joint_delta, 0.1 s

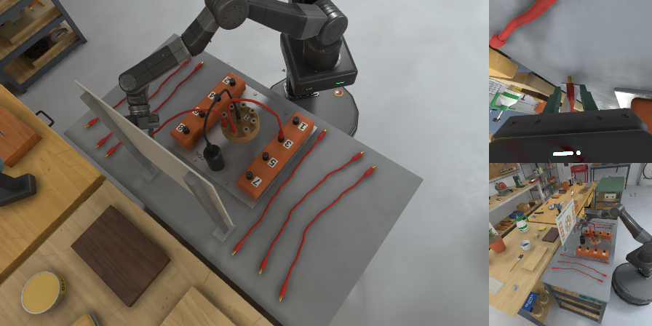R joints 73 63 37 51 63 68, 400 -708 34, 76 -13 -63, -17 90 -39, 36. Torso joints 342. Base. Camera 970 -370 981, -43 -2 -90, 17 98 -10

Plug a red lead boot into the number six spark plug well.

R501500499500502500464
